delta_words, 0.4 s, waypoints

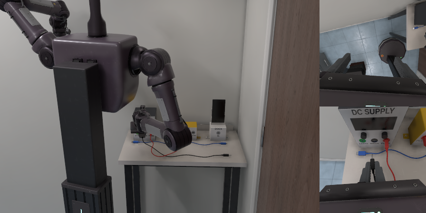R -104 796 1679, -2 77 64, 100 0 3, 10. L -513 421 1790, 0 100 0, 94 0 -35, 110. Base. Camera 874, -1 35 94, 100 1 0

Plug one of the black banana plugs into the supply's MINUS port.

R right 4 down 18 away 32 cw 4 close 10 L away 1 B500500500
